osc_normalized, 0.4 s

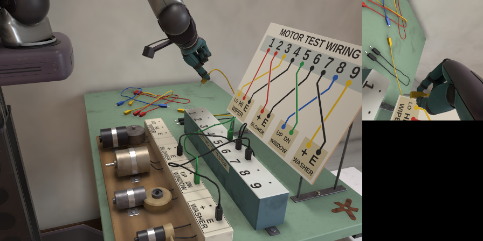R 518 -82 200, 53 -11 -84, 21 98 0, 1, tips 9 34 124, 17 55 126, 6 45 64, -10 43 57, -22 42 51. Base. Camera 148 -930 489, 30 85 -43, 94 -33 0

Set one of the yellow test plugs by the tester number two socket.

[-0.035, -0.229, -0.177, -0.051, -0.411, 0.176, 1.00, 0.000, 0.000, 0.000, 0.000, 0.000, 0.000, 0.000, 0.000, 0.000, 0.000, 0.000, 0.000, 0.000, 0.000, 0.000, 0.000, 0.000, 0.000]
